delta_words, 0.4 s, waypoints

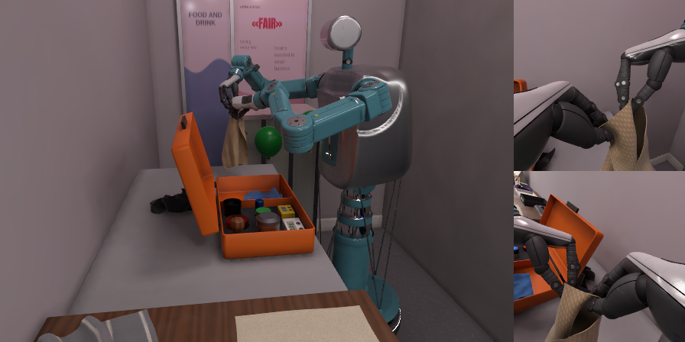R -101 235 1537, 16 93 -34, -75 -11 -65, 0, tips 15 38 125, 21 49 125, 4 48 126. L -77 259 1488, -24 67 70, 97 20 14, 0, tips 15 -38 125, 22 -49 125, 5 -47 125. Base. Camera 1340, 0 31 95, 100 0 0

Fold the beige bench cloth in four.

R right 4 up 1 near 4 tipnear 7 cw 10 tipright 4t501514495i499492497m500496498 L left 1 up 17 near 12 tipnear 7 ccw 1t501486495i498508496m500504498 B500500500
